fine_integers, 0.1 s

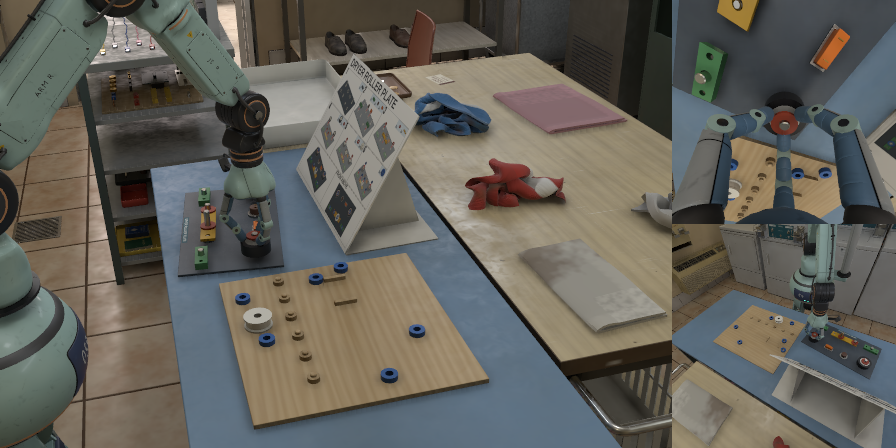R 433 218 914, -1 0 -100, 99 -13 -1, 28, tips 0 -22 146, 19 11 146, -19 11 147. Base. Camera 260 -1212 1685, 20 86 -47, 97 -25 -4
43251,21807,91369,-23615,-20625,41,2795,0,-2175,14638,1929,1109,14617,-1922,1054,14654,0,0,0

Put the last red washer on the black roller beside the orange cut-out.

43261,21797,91262,-23607,-20622,47,3519,0,-2512,14630,2169,1277,14601,-2265,1218,14634,-6,-3,2
